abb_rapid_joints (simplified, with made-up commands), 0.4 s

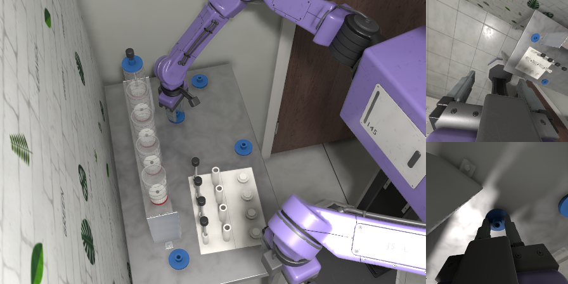R joints 110 67 21 81 -54 -50 68, 431 -538 779, 0 0 -100, -83 -56 0, 33. L joints 147 26 46 93 -12 -97 72, 494 143 1183, 0 0 -100, 0 -100 0, 94. Torso joints 794. Base. Camera 719 317 2020, -24 -48 -85, -90 44 0
T_ROB_R: MoveAbsJ [109.8,66.7,21.2,80.6,-54.3,-50.3,67.9], v10, fine, tool0;
T_ROB_R: g_MoveTo 33.4;
T_ROB_L: MoveAbsJ [147.0,26.1,45.8,93.3,-11.6,-96.9,72.0], v10, fine, tool0;
T_ROB_L: g_MoveTo 94.0;
Set_torso [793.7];
Set_base [0.0,0.0,0.0];

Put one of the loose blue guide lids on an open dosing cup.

T_ROB_R: MoveAbsJ [109.1,66.4,21.4,80.2,-54.1,-49.6,67.5], v10, fine, tool0;
T_ROB_L: MoveAbsJ [146.9,26.1,45.8,93.2,-11.6,-97.0,72.0], v10, fine, tool0;
Set_base [0.2,0.0,0.0];
